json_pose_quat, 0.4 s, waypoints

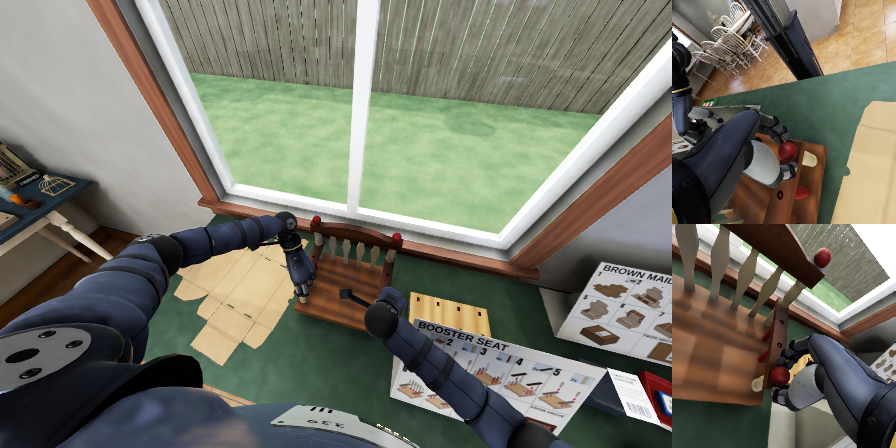R 413 -53 174, 1 0 -100, 95 -32 1, 36, tips 14 21 124, 24 72 126, 6 72 125, -10 40 65, -22 40 57. L 422 219 175, 0 0 -100, 78 63 0, 35, tips 15 -22 124, 24 -72 125, 7 -72 125, -10 -40 65, -21 -39 58. Base. Head 14 49. Camera 125 19 877, 63 16 -76, 25 -97 0
{"right": {"position": [0.413, -0.053, 0.174], "rotation": [0.001, 0.813, 0.582, 0.004], "gripper": 0.036, "thumb": [0.014, 0.021, 0.124], "index": [0.024, 0.072, 0.126], "middle": [0.006, 0.072, 0.125], "ring": [-0.010, 0.040, 0.065], "little": [-0.022, 0.040, 0.057]}, "left": {"position": [0.422, 0.219, 0.175], "rotation": [0.002, 0.430, 0.903, 0.000], "gripper": 0.035, "thumb": [0.015, -0.022, 0.124], "index": [0.024, -0.072, 0.125], "middle": [0.007, -0.072, 0.125], "ring": [-0.010, -0.040, 0.065], "little": [-0.021, -0.039, 0.058]}, "base": [0.000, 0.000, 0.000], "head": [0.251, 0.861]}

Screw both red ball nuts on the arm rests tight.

{"right": {"rotation": [0.002, 0.769, 0.639, 0.003], "gripper": 0.024, "thumb": [0.015, 0.028, 0.124], "index": [0.023, 0.068, 0.125], "middle": [0.006, 0.068, 0.125], "ring": [-0.010, 0.040, 0.066], "little": [-0.021, 0.039, 0.059]}, "left": {"gripper": 0.024, "thumb": [0.016, -0.028, 0.124], "index": [0.023, -0.068, 0.125], "middle": [0.006, -0.068, 0.125], "ring": [-0.010, -0.041, 0.066], "little": [-0.021, -0.039, 0.059]}, "head": [0.253, 0.861]}
